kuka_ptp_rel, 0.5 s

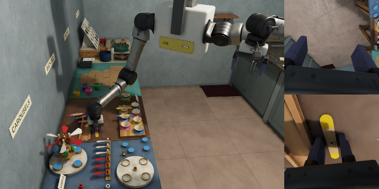R joints 8 11 6 66 10 -76 129, 422 -368 12, 0 0 -100, -65 76 0, 31. L joints 147 78 -127 122 109 -100 42, 368 402 627, 0 0 -100, 0 -100 0, 94. Torso joints 597. Base. Camera 1298 408 1000, -76 -39 -53, -47 88 3

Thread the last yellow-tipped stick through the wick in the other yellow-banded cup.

R: PTP_REL {A1 -0.10, A2 -0.08, A3 -0.01, A4 0.13, A5 -0.06, A6 0.14, A7 0.07}
R: GRIP(16.6)
L: PTP_REL {A1 0.02, A2 0.03, A3 0.00, A4 0.01, A5 0.00, A6 -0.05, A7 -0.01}
